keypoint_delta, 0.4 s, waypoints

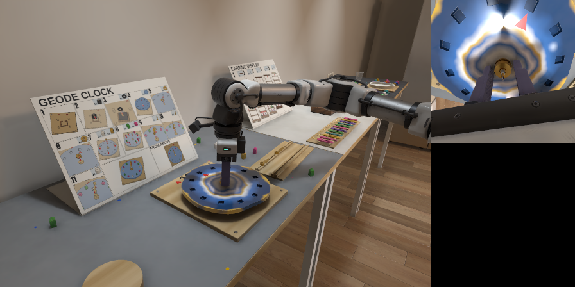R 32 366 648, -1 100 1, 4 -1 100, 33. Base. Camera 426, 1 38 92, 100 -1 0

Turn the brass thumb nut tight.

R500500500501500522499500480 B500500500
